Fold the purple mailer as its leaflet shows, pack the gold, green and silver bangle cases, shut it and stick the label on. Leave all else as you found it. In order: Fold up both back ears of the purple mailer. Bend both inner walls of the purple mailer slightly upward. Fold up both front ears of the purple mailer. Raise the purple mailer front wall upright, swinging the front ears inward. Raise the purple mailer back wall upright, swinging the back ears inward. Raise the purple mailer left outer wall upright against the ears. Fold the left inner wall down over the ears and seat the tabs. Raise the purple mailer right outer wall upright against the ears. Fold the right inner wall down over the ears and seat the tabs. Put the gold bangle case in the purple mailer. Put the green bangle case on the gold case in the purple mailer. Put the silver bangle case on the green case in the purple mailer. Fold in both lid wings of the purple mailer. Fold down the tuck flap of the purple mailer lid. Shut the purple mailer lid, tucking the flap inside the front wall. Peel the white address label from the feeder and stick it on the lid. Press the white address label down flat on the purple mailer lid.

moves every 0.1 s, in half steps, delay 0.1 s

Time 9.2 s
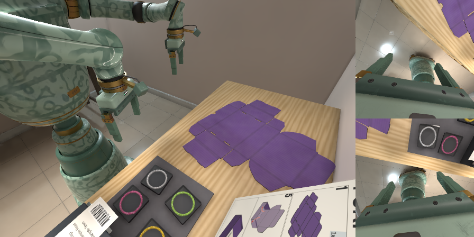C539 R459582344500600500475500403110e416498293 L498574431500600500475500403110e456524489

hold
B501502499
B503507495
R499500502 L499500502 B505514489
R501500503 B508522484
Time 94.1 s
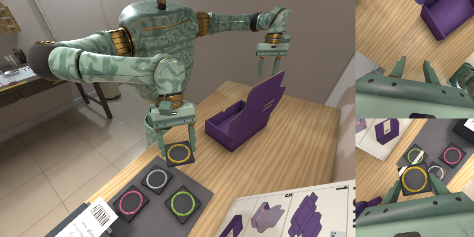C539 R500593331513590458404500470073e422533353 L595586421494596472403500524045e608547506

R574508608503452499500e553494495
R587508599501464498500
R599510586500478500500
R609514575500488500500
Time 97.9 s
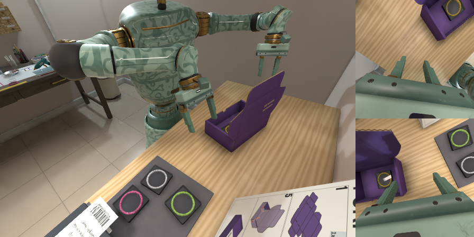C539 R513593349526591467421501439092e426534352 L595586421494596472403500524045e608547506

R443498387510496511500
R459498381510496511500e486502502
R470500377512496512500
R474502378512496512500
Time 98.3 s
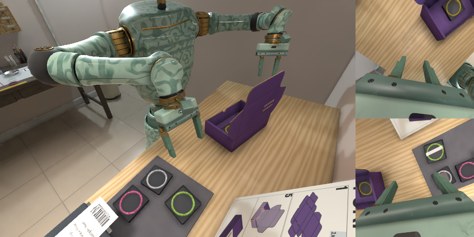C539 R502592324520595476422500437095e421536352 L595586421494596472403501524045e608547506

R476524388511496509500
R481546406509496509500
R490560445
R497558483
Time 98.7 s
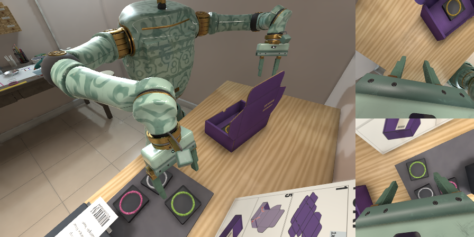C539 R497599302514598486425501434095e430541351 L595586421494596472403501524045e608547506

R498538499
R499518502
hold
hold
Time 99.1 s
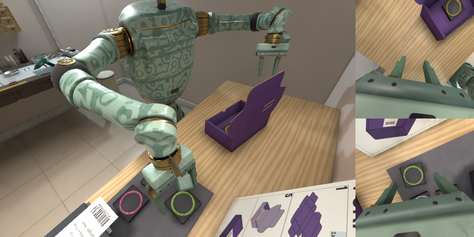C539 R497607301514598485425500434095e430544351 L595586421494596472403501524045e608547506

hold
hold
R502526505500498500500
R503550508
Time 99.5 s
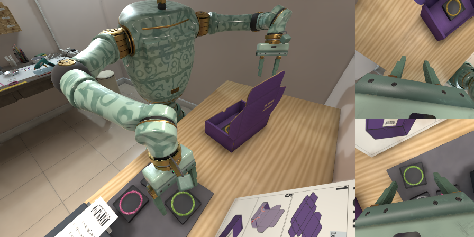C539 R497610302514598485425500434095e430545351 L595586421494596472403501524045e608547506

R502554505500498500500
R501542503
R499524502
R499508502500500500500
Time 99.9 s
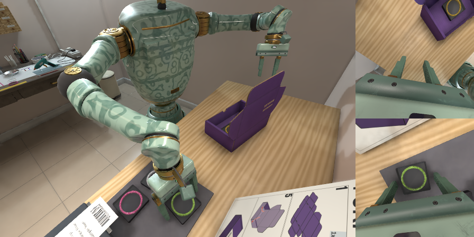C539 R498618302514598485426500433095e431549351 L595586421494596472403501524045e608547506

hold
R500500500500500500471
hold
hold
hold
